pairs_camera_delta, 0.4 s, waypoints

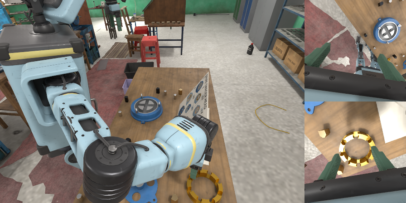R 166 248 648, 6 79 61, 41 -58 70, 72. L -218 -450 1023, 7 78 62, 50 51 -70, 110. Base. Camera 745, -6 -78 -62

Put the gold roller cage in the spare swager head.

R: position x=+47 y=+65 z=+22 rotation rx=+0.9 ry=+6.9 rz=+5.4 | L: position x=+0 y=+0 z=+0 | base forward=+0 left=+0 turn_left=+0.0
